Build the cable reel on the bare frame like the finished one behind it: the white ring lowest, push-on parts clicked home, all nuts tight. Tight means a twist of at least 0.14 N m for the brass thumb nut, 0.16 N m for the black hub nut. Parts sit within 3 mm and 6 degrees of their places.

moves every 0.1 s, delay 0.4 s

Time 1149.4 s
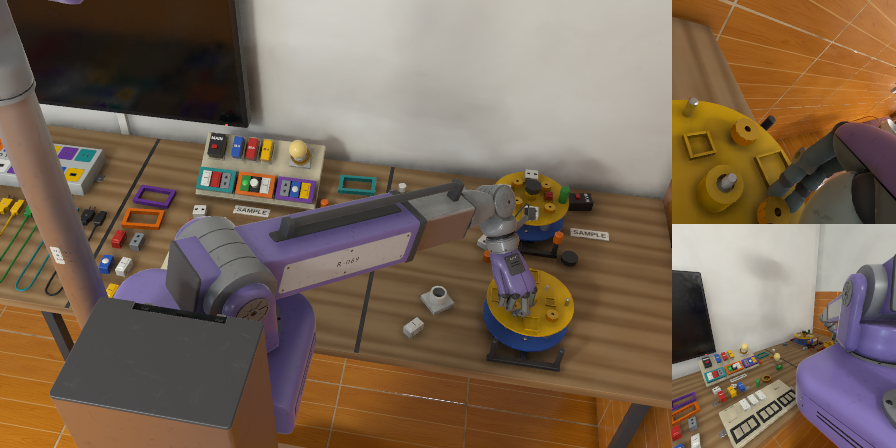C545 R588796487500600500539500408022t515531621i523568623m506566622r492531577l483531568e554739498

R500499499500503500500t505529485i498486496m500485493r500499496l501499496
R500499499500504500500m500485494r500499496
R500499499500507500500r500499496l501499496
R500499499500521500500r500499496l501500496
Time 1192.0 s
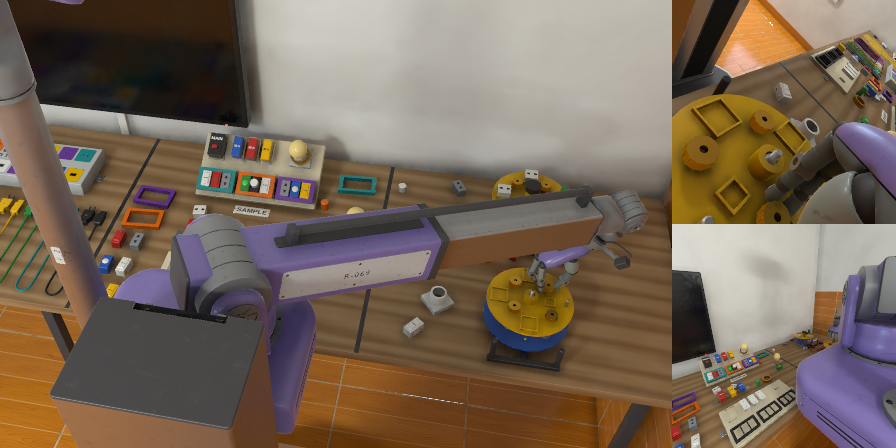C545 R609796500500600500400500502020t515528622i524563623m506563623r492531578l482532570e614741495

R499499499501565500500t504519493m499491496r500499496l501500496
R499499500501565500500t504521492i498490497m499490496r500499496l501499496
R498499500501564500500m500490496r500499496l500499496
R498499500501564499500r500499496l500500496
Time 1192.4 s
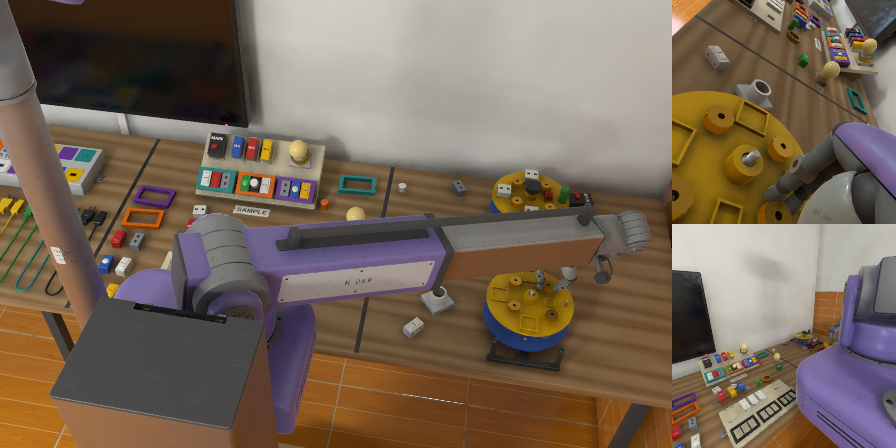C545 R609796500500600499419501559016t514531622i524562623m506562623r492530574l483531565e611740483

R498499500500565499500r500499496
R499499500500564499500i499489497r500499496
R498499499500561499500
R498499500500558499500r500500497l500500499
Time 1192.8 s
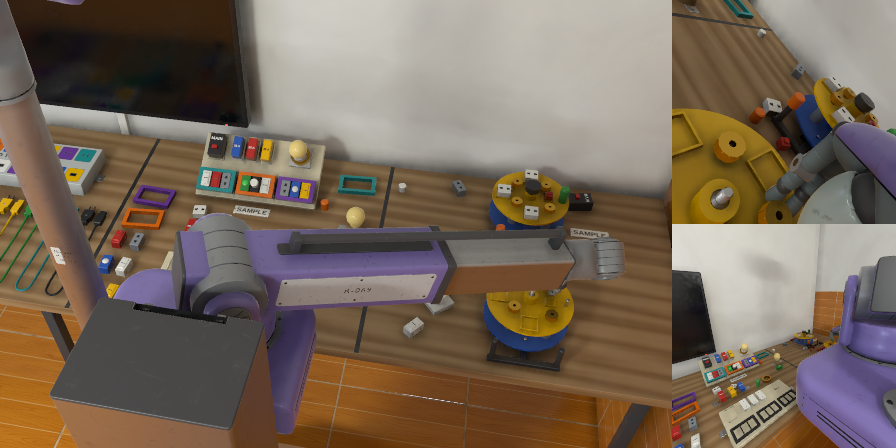C545 R609796500499600500490500600016t514531622i523562623m506562622r492529570l484530560e595740468

R498499500500556499500
R499499501499554499500
R499499501499552498500
R499499501499553499500t504519493i497488497r500501498
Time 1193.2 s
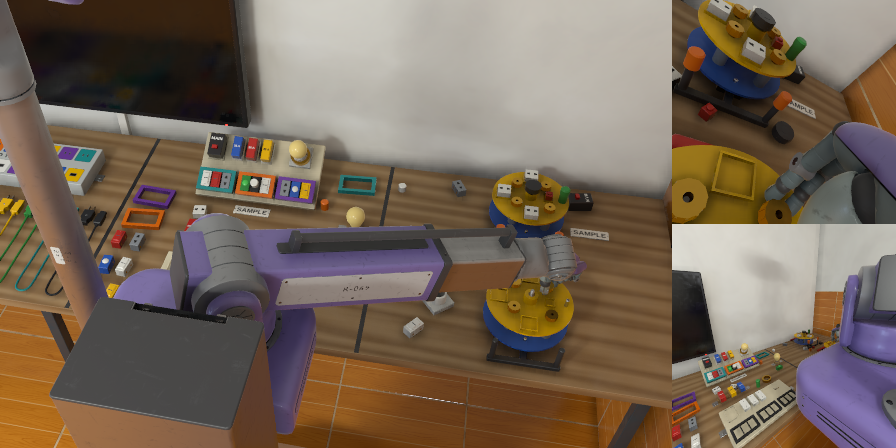C545 R609796500498600500566501575015t514532622i525562623m506562623r492528566l483531557e573739469

R499499500499555499500
R500499500499558499500
R500499500499562499500
R500499500499565500500
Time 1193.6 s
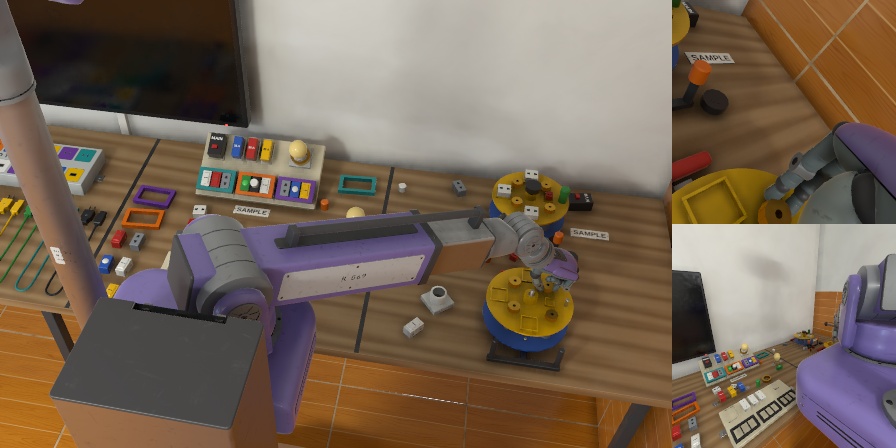C545 R609796500499600501599501515015t514532622i525562623m506562623r492528565l483531556e561739480

R500499500498565500500
R500499500498565501500
R500499500499564501500
R500498500499564501500
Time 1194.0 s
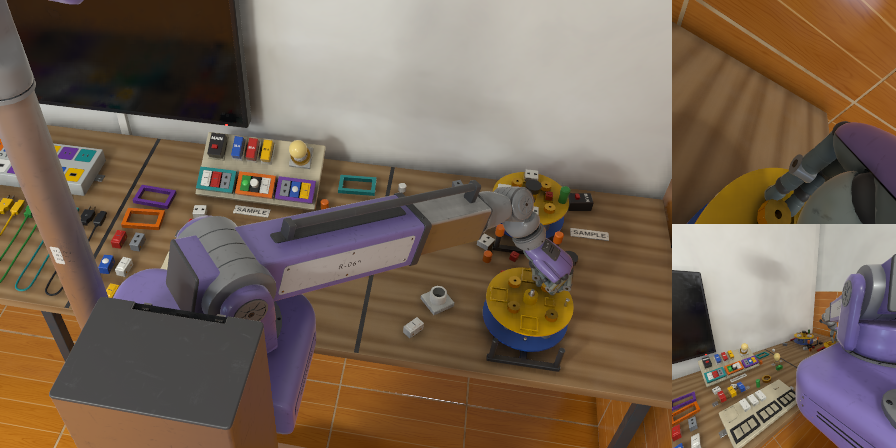C545 R609796500500600502587501451015t515532622i524562623m506562623r492529564l483531556e562739497

R500498500499564501500
R500499500499565501500
R500499500500562501500
R500498499500543501500
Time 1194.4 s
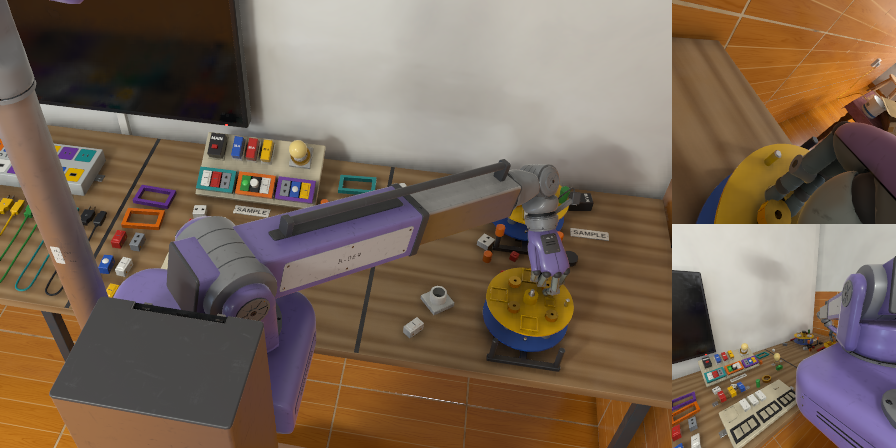C545 R609796500501600501521501402015t515531622i524562623m506562622r492529564l483531556e578740513

R499498499500521501500
hold
Rt503516494i497490497m500492497
hold
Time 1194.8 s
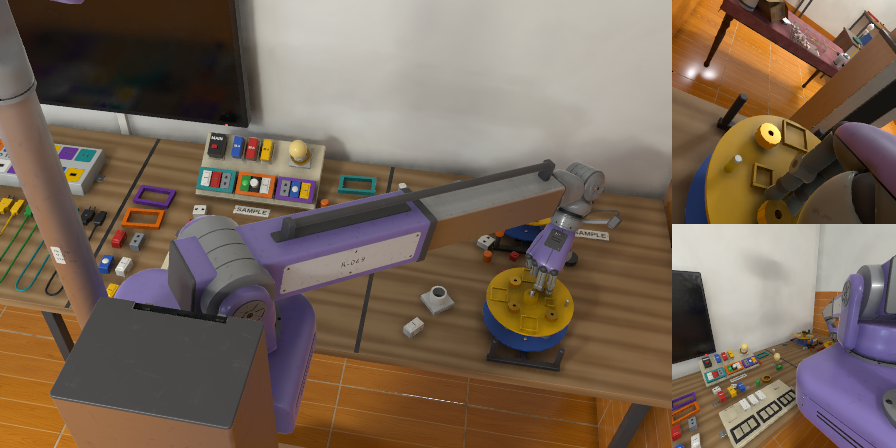C545 R609796500501600500435501424015t515532622i524562623m506562622r492529564l483531556e600740513

R500499500500499501500t502509497i499494498m500496498
R500499500500498500500t500501500i501499500m500499500r500500499
R500499500500496500500t499500500i501500500m500501500r500500501
R499498499500495500500t499500500i500501500r499500500
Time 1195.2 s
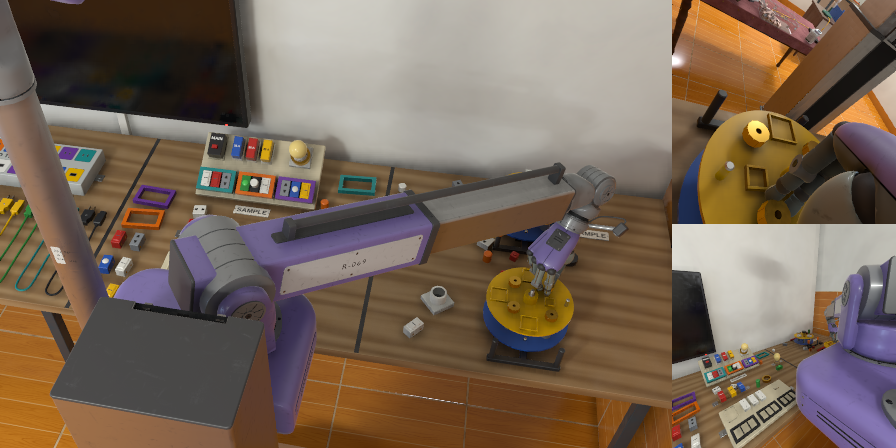C545 R609796500500600500428500431016t515531622i524562623m506562623r492529564l483531556e604740511

R500498499500493500500t500500499m500501500r500500499
R500499500500490500500t500499500i500501500m500501500r500500499
R499499500500479500500t500496500i500504500m500504500
R499499500500461500500t500494500i500506500m500507500r500500503l500500506
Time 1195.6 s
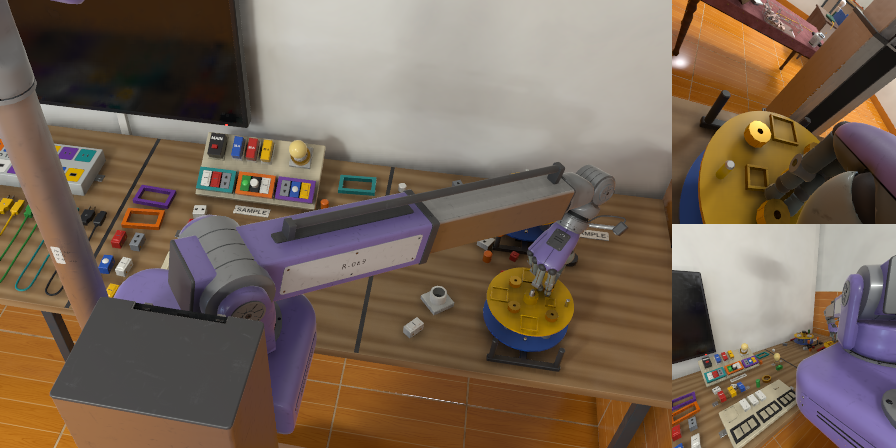C545 R609796500500600500430500428019t515530622i525564623m506563623r492529564l483531556e604741511

R499499500500445499500t500496500i499505500r499501510l500499507
R499499500500437499500t500499500m500503500l499501507
R499499500500435499500l500500504
R499499499500435499500r500502505l500502507
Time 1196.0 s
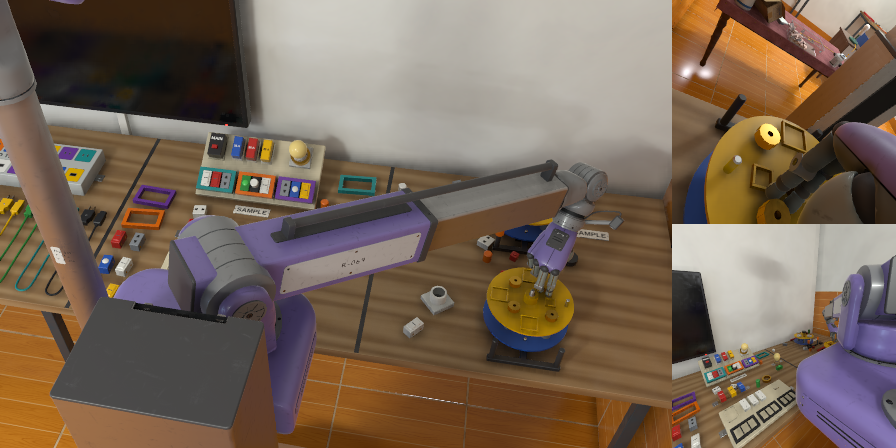C545 R609796500500600500441500419022t515528622i525565623m506565623r492529564l483531556e601740513

R499499499500436499500
R498499499500436499500l500501502
R499499500500435499500l500501502
R499499499501435499500
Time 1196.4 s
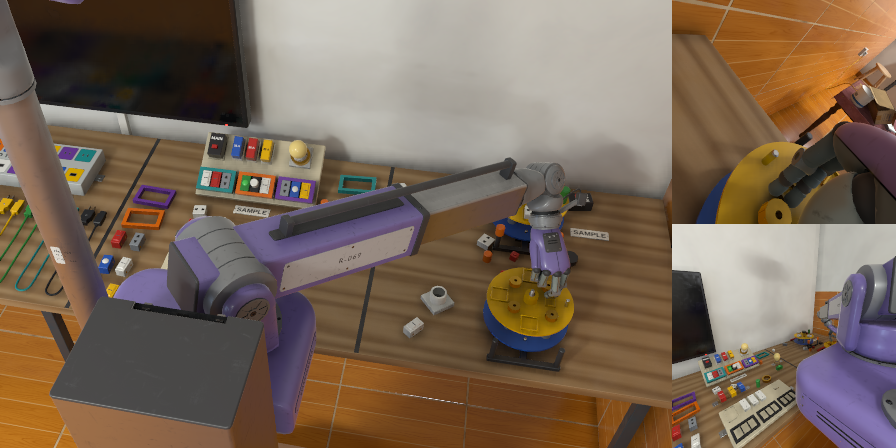C545 R609796500499600501524501403031t515525622i524570623m506570623r491530574l482531564e581740514

R499499500501437499500l500500502
R499499499501443499500
R500499499501447499500l500500501
R500499498502449499500
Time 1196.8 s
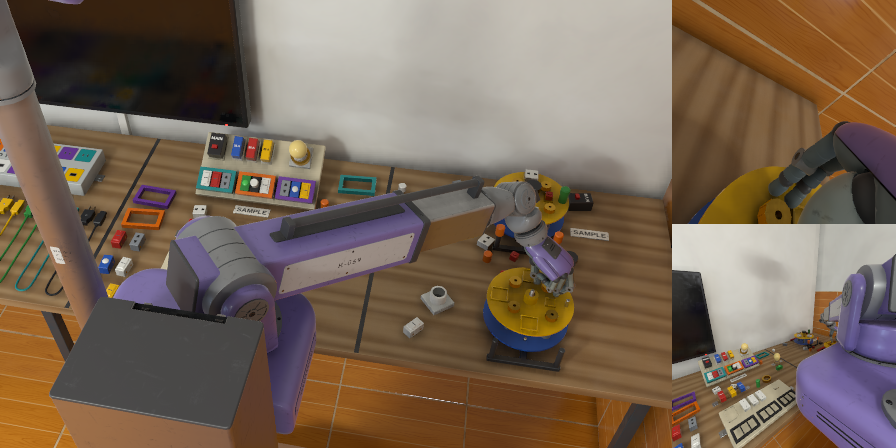C545 R609796500499600500583501444030t515525622i524570623m506570623r492531577l482532568e564739500

R501498499502449499500
R501499499502447500500
R501499499501442500500
R500499499502438500500t499498500
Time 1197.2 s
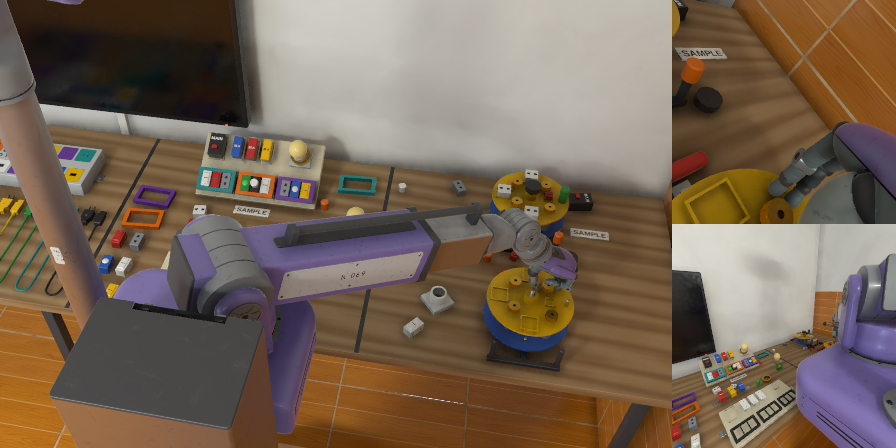C545 R609796500499600499597501526030t515525622i524570623m506570623r492531578l482532570e560739482

R500498500502435500500
R500498501501435501500
R501499501501435501500
R501499500501435502500
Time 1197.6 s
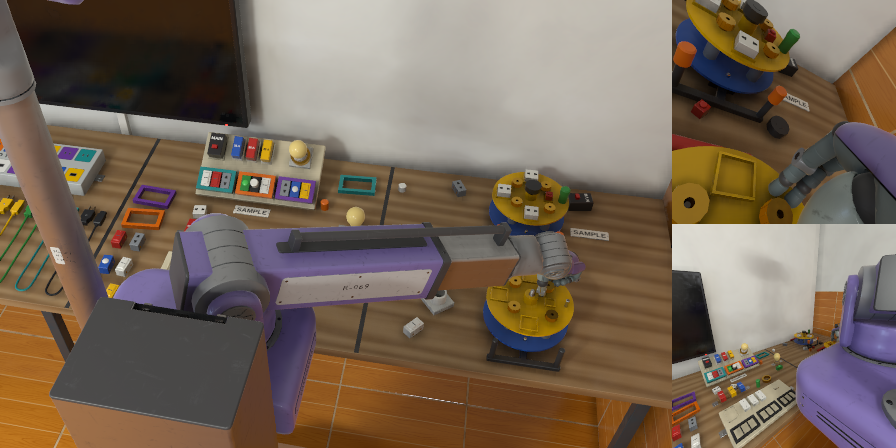C545 R609796500500600498564502577029t516526622i524570623m506570623r492531578l482532570e571739470

R500499500500435502500
R500499500500446502500
R500499500500468501500
hold
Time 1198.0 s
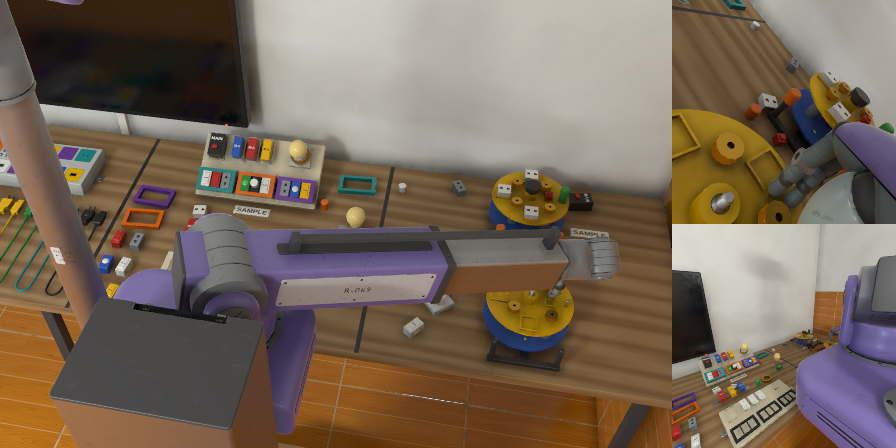C545 R609796500501600499474501597030t515525622i524570623m506570623r492531578l482532570e592739468

hold
R499499500500500501500
hold
Rt500502500i500497500m500498500
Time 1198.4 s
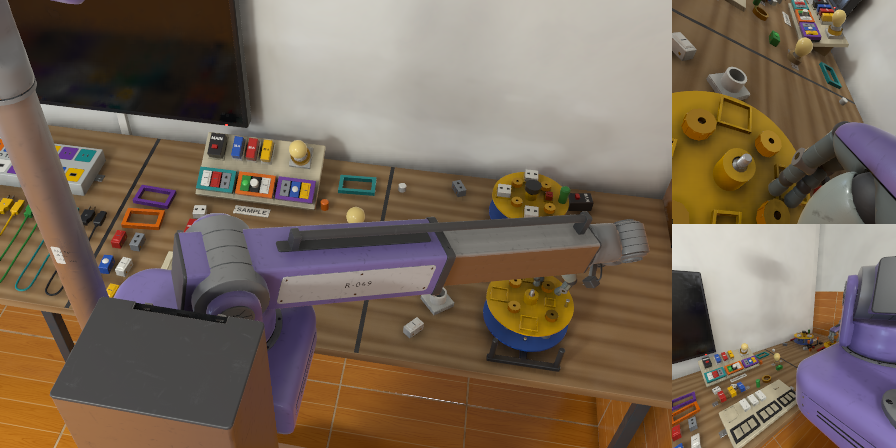C545 R609796500501600500425500567031t515525622i524570623m506570623r492531578l482532570e608740477

R499499500500502500500t500505500i500494500m500495500
R499499500500503500500t500505500i500493500m500495500
R499499500500503500500t500505500i500493499m500495500
R499499499500503500500t500504500i500494499m500495500
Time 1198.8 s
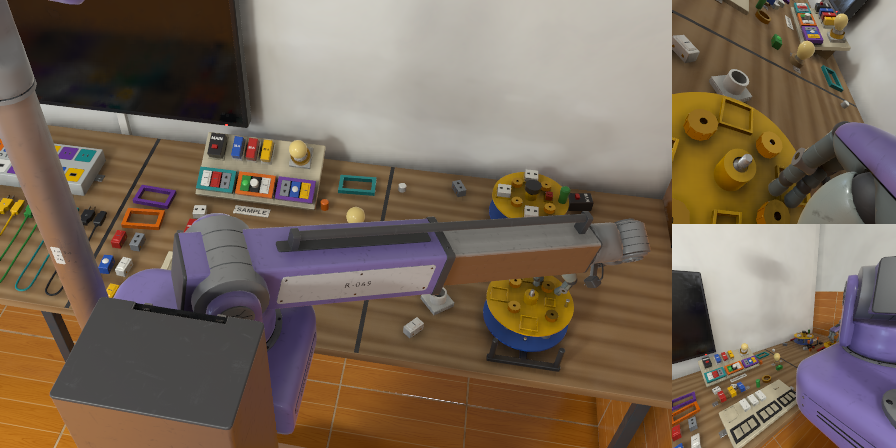C545 R609796500500600500424500565031t515525622i524570623m506570623r492531578l482532570e609740478

R499499500500503500500t500499500i500499500m500495500
R500499500500503500500t500501499i500501500m500499499
R500499500500505500500t501513496i499495499m500495497r500499498l500500499
R500499499500509500500t503524491i498490497m500490495r500499496l501499496
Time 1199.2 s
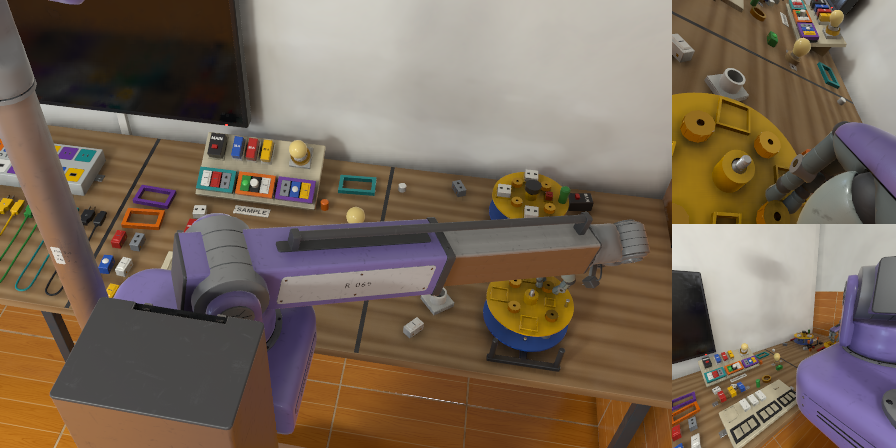C545 R609796500500600500426500568020t515529622i524563623m506564623r492531578l482532570e608740477

R499499500500527500500t503524491i498488497m500489495l502499496
R499499500500546499500i498487496m500488495r500499496l502500496
R498499500500560499500t504523491r500499496l502500496
R498499500500565500500t504526488i497485495m499486494r500499496l501499496
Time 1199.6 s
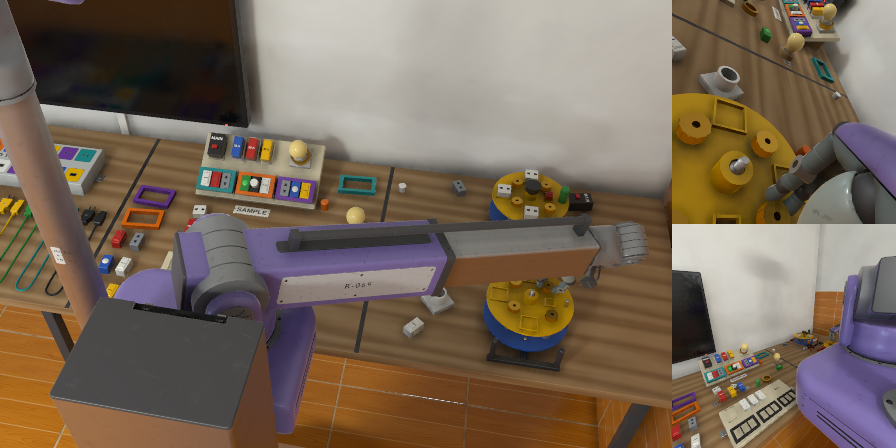C545 R609796500500600500430500572017t515530622i524562623m506563622r492531577l482532569e608740476

R499499500500565500500t505530486i496485495m499485493r500499496l501499496
R499499500500565499500t506531485i496484495m499484493r500499496l500499496
R499499499500563499500r500499496
R499499499500561499500r500499496l500500498
